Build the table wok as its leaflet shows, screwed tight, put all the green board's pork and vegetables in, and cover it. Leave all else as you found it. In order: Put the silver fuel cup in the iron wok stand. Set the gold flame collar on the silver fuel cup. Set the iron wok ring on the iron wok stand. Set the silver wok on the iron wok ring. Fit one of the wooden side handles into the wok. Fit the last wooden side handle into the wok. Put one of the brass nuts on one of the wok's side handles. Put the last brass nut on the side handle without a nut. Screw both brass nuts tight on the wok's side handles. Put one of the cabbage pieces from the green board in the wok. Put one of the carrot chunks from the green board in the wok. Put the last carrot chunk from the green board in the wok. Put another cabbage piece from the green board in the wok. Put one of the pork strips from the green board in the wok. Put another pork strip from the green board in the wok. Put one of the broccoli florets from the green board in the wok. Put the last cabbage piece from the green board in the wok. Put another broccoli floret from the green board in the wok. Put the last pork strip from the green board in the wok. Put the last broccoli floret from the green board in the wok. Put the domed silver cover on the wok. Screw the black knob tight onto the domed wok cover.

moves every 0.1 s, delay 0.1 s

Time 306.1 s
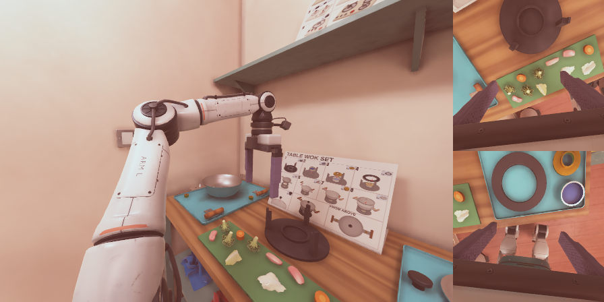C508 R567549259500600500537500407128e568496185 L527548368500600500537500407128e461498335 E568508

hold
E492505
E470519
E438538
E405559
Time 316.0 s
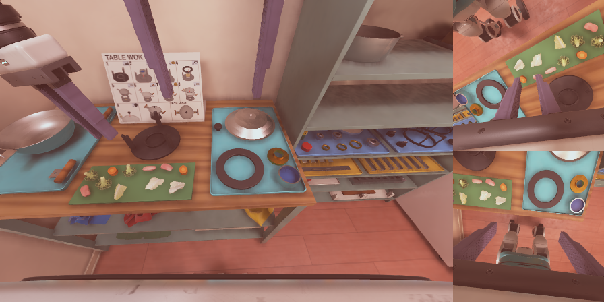C550 R493532305500600500600500500128e562479278 L431561311520598496407520530030e372522261 E500550

L499500500 B500500572
B500500575
R499500500 B500500578
B500500580
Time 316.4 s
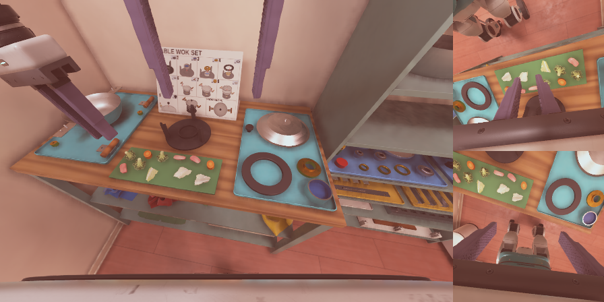C550 R493532305500600500600500500128e562479278 L431561311520598496407520529030e371523261 E500550

B500500582
B500500583
B500500584
B500500585
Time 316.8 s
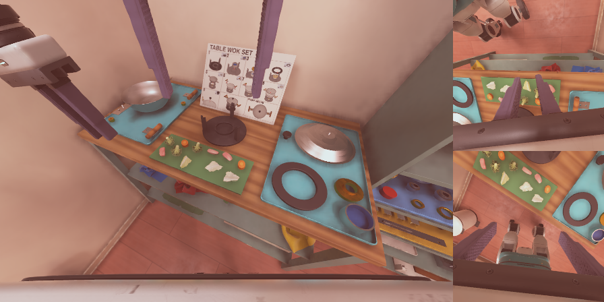C550 R493532305500600500600500500128e562479278 L431561311520598496407520529030e371523261 E500550

B500500585
B500500584
B500500582
B500500581
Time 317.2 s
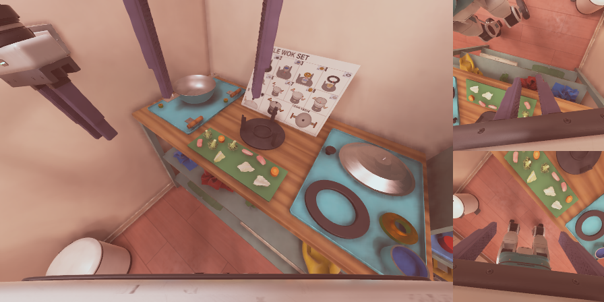C550 R493532305500600500600500500128e562479278 L431561311520598496407520529030e372523261 E500550

B500500579
B500500576
B500500572
B500500569
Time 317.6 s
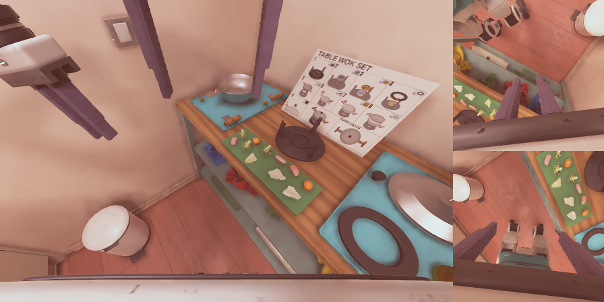C550 R493532305500600500600500500128e562479278 L431561311520598496407520529030e372523261 E500550

B500500565
B500500561
B500500556
R501500500 B500500551
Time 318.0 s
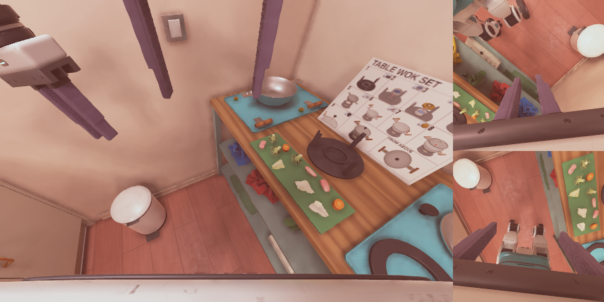C550 R493532305500600500600500500128e562479278 L431561311520598496407520529030e372523261 E500550

L501500500 B500500545
B500500539
B500500533
B500500528
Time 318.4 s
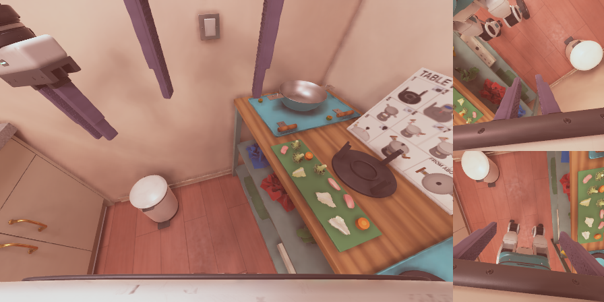C550 R493532305500600500600500500128e562479278 L431561311520598496407520529030e372523261 E500550

B500500521
R501500500 L501500501 B500500515
L501500501500501500500 B500500508
B503500502
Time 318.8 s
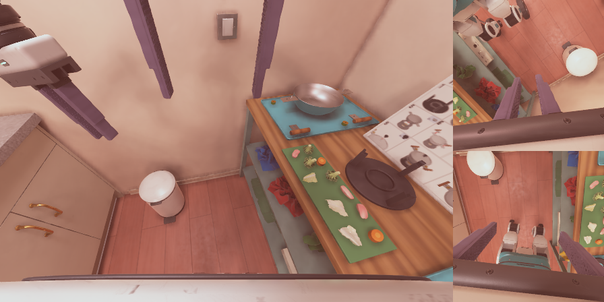C550 R494532305500600500600500500128e562479278 L431561311520598496407520529030e372522261 E500550

B511500500
B524500500
B538500500
L500501503 B549500500
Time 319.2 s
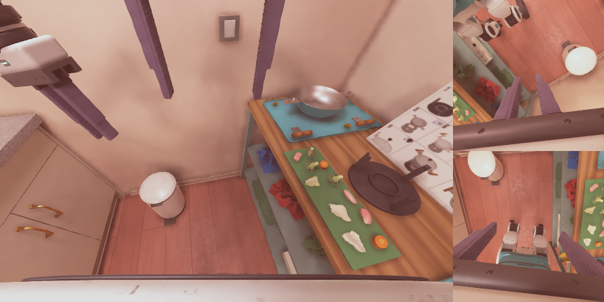C550 R494532305500600501600500500128e562479279 L432561311520598497407520530030e372523262 E500550

B556500500
B561500500
B562500500
B560500500
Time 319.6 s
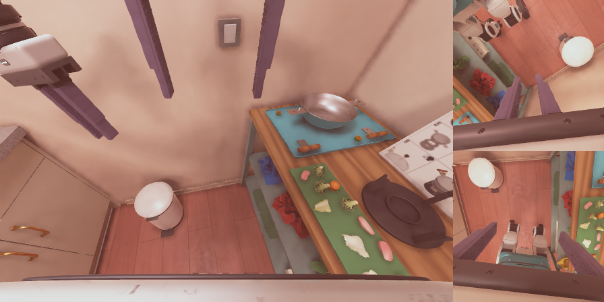C550 R494532305500600500600500500128e562479278 L432561311520598496407520530030e372522261 E500550

B555500500
B547500501
B535500501
B523500500
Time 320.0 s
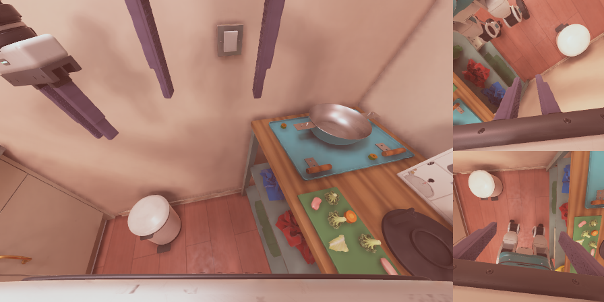C550 R494532305500600500600500500128e562479278 L432561311520598496407520530030e372522261 E500550

B510500499
B501500496
B498500490
B499500482
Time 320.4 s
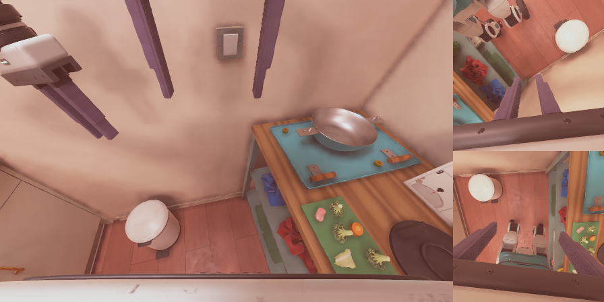C550 R494532305500600500600500500128e563479278 L432561311520598496407520530030e372522261 E500550

B501500474
R501500501 B501500466
L501500501 B501500459
B500500453
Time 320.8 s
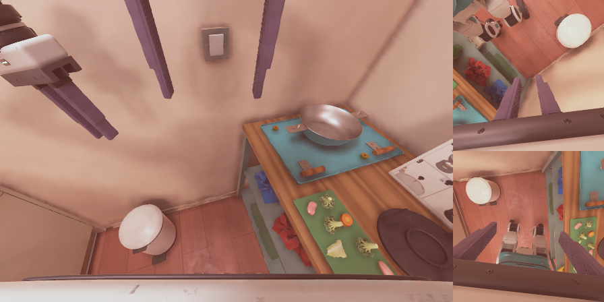C550 R494532305500600500600500500128e563479277 L432561311520598496407520530030e373522263 E500550

R501500500 L501500500 B500500447
B500500440
B500500435
B500500430
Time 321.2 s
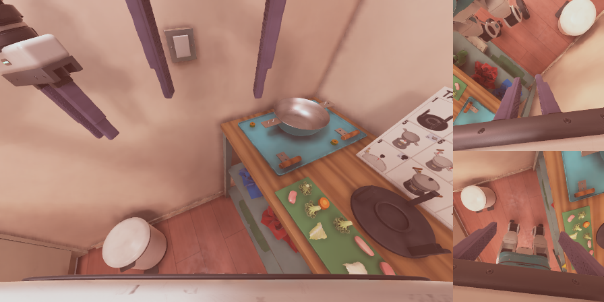C550 R494532305500600500600500500128e563479278 L432561311520598496407520530030e372522261 E500550

B500500426
B500500423
B500500421
L501500500 B500500419
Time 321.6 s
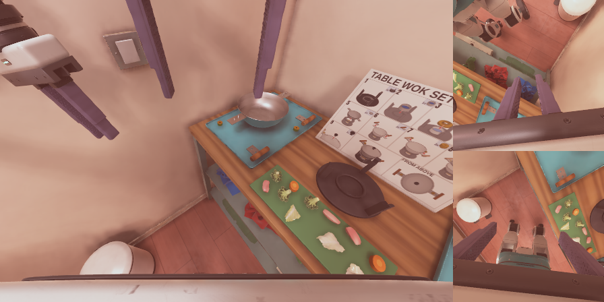C550 R494532305500600500600500500128e563479278 L432561311520598496407520530030e372522261 E500550

B500500417
R501500500 B500500417
B500500417
B500500418
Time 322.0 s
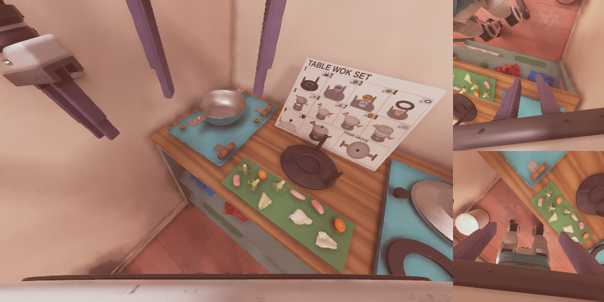C550 R494532305500600500600500500128e563479278 L432561311520598496407520530030e372522262 E500550

B500500420
B500500423
B500500427
B500500431
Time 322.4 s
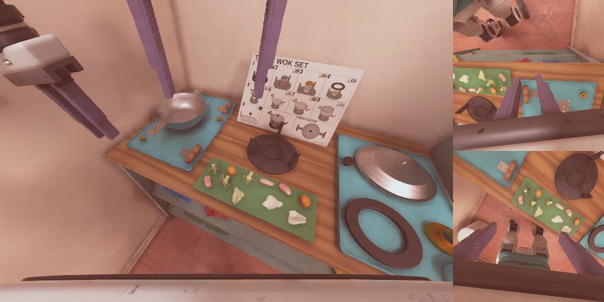C550 R494532305500600500600500500128e563479278 L432561311520598496407520530030e372522262 E500550

B500500435
R499500500 B500500440
L499500500 B500500446
B500500453
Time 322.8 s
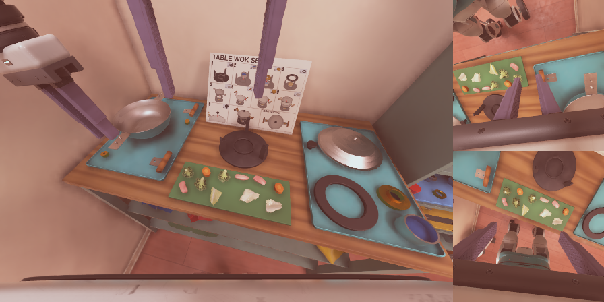C550 R494532305500600500600500500128e563479278 L432561311520598496407520530030e372522262 E500550

B500500459
B500500466
B500500474
B500500482
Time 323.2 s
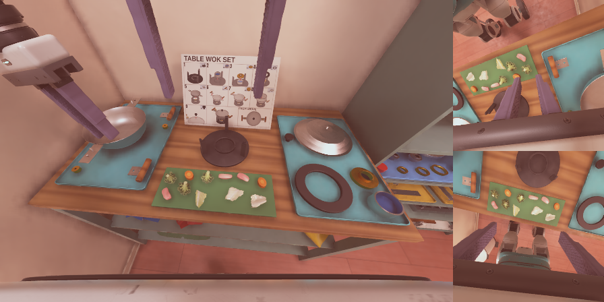C550 R494532305500600500600500500128e563479278 L432561311520598496407520530030e372522262 E500550

R499500499 L499500499 B500500490
hold
R499500500
hold
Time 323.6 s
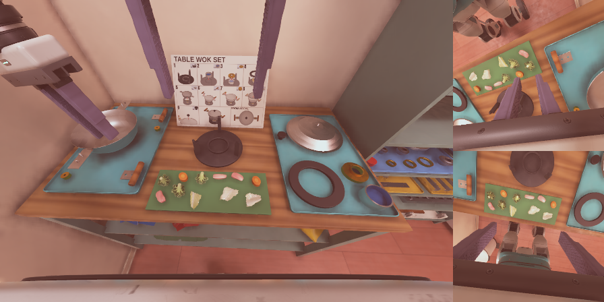C550 R494532305500600500600500500128e563479278 L432561311520598496407520530030e372522261 E500550

hold
R500500500
hold
hold
R508505500500504499470
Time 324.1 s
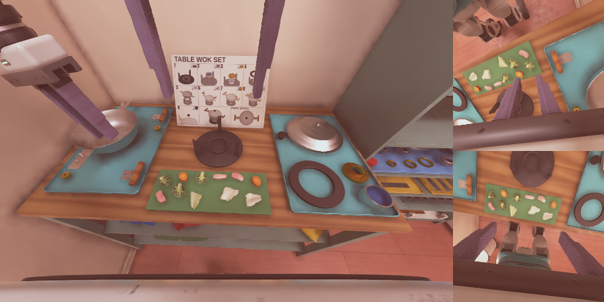C550 R494532305500600500600500500128e562479278 L432561311520598496407520530030e372522261 E500550

R519511500499510498500
R536520499498518497500
R549528499498524496500e538502494
R557532499498528494500e541502491
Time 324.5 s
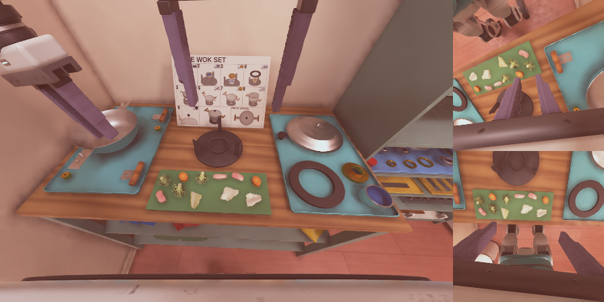C550 R505539305503600498598496481125e569480278 L432561311520598496407520530030e372522261 E500550

R559533498498530493500e539504490
R559533498499530493500e537506489
R559533498500530492500e535507488
R560533498500530492500e532508487
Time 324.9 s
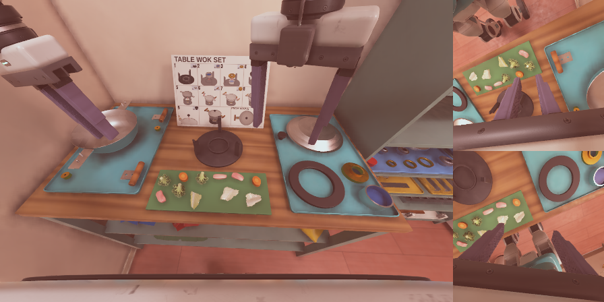C550 R530554304511599493579487440098e587481274 L432561311520598496407520530030e372523261 E500550

R560533498501530492500e530509487
R559534498501529491500e532518491
R559533499502529490500e535528496
R560534499503529490500e537535496
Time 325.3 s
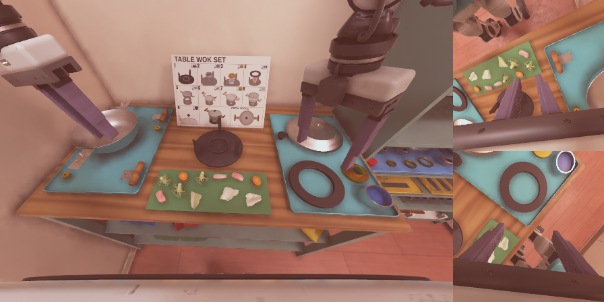C550 R556568304518598488543481412098e602487269 L432561311520598496407520530030e372522261 E500550

R560534499504529490500e535535492
R559533499504529489500e531535490
R559533499504529489500e528535488
R560533499505528489500e525535486
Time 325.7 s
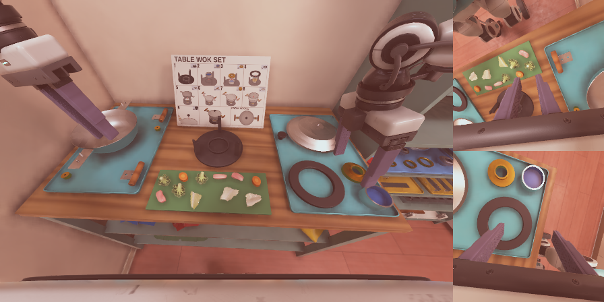C550 R582583303526595483498483401098e617502265 L432561311520598496407520530030e372523261 E500550

R560533499506528488500e523535484
R557533498506527488500e518531485
R552532498506524489500e514526486
R537526498504515492500e509521491
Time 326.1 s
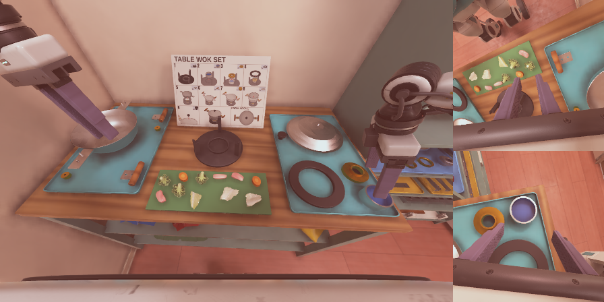C550 R607598302533592478456494411098e627517258 L432561311520598496407520530030e372522261 E500550

R521518499502506496500e505514495
R509509500
R503502501501500499500
hold
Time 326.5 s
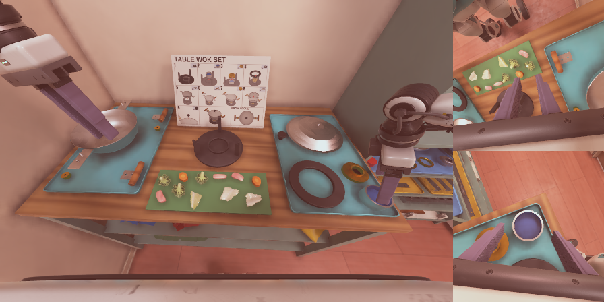C550 R616605301535591477447499415098e630523255 L432561311520598496407520530030e372522261 E500550

hold
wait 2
R501503499
R503508498
R506515496
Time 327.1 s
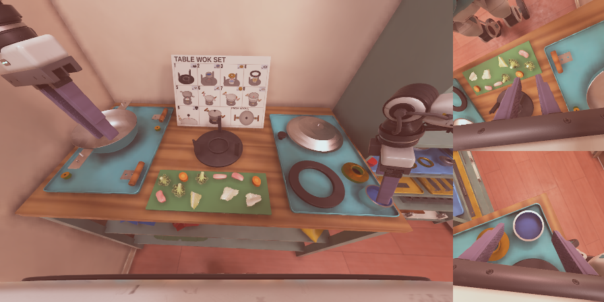C550 R616604302536591478447500415098e630524255 L432561311520598496407520530030e372522261 E500550

R508520495e505513493
R509523494
R509522495
R507516496e503510495
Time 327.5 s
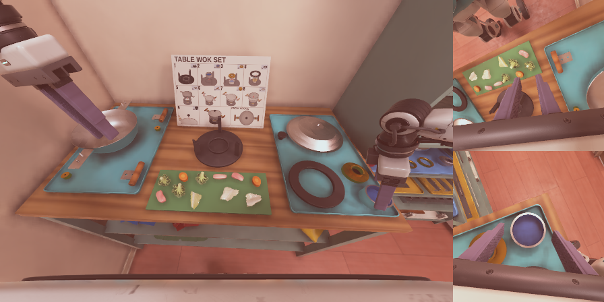C550 R618612300536591477447500415098e631528254 L432561311520598496407520530030e372522261 E500550

R504510497
R502505498
hold
hold
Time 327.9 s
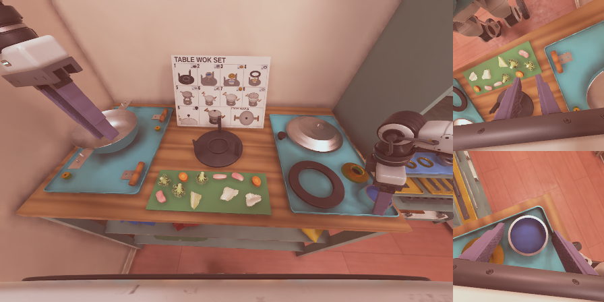C550 R621618298536591477447500415098e632531252 L432561311520598496407520530030e372523261 E500550

R500500500500500501460
R500500500500500501460
R500500501500500500460
hold
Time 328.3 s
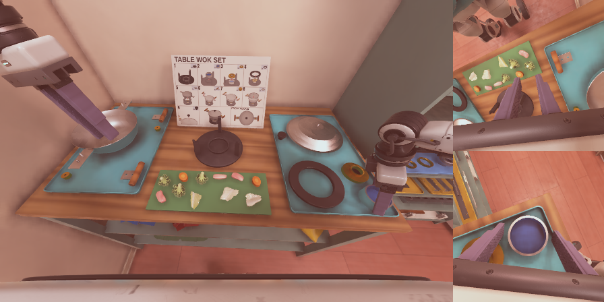C550 R621618298535591477447500415095e632531252 L432561311520598496407520530030e372523261 E500550

R500500500500500500460
R500500500500500500490
R500498500500500500490
R500491500500500500490
R499480500500499500500
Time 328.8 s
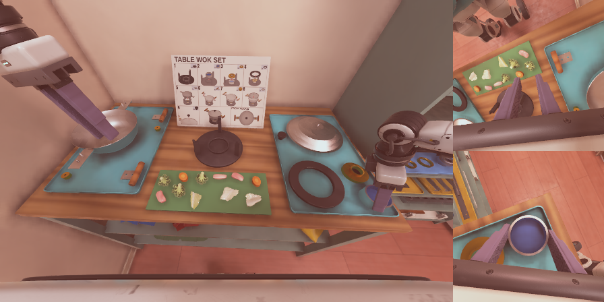C550 R621618298535591477447500415076e632531252 L432561311520598496407520530030e372523261 E500550

R494464503500494502500
R486452507500488504500
R471455514500484505500
R457466520500481505500
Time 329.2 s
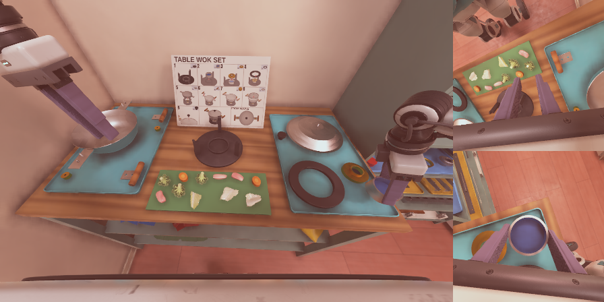C550 R619607299535592480452499412076e633529249 L432561311520598496407520530030e372523261 E500550

R447480525500480505500e483482534
R442490527500480505500e478482539
R441494528500480505500e475484539
R440496528501480505500e472487538
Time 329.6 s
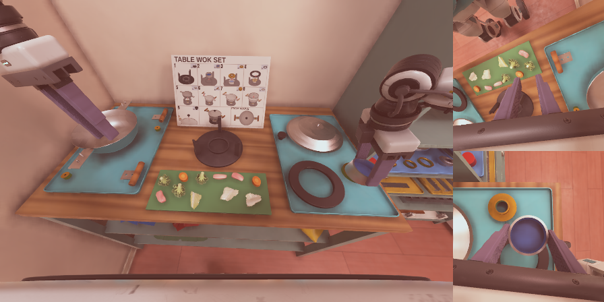C550 R596594310532594491483496402076e627522262 L432561311520598496407520530030e372523261 E500550

R440496528502479504500e470489536
R440495528502479504500e466490535
R441495528502479503500
R440495528502479502500
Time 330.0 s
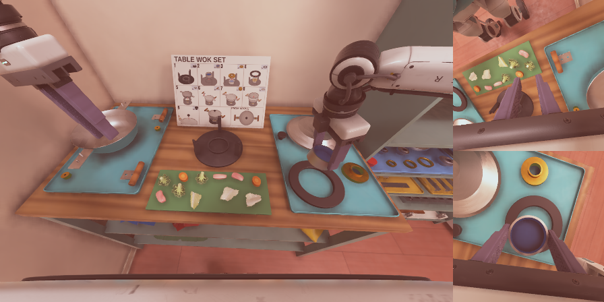C550 R570591322528596502514497401076e613516278 L432561311520598496407520530030e372522261 E500550

R440495528503479502500
R441495528503480501500
R441495528503480501500
R440495529503479500500
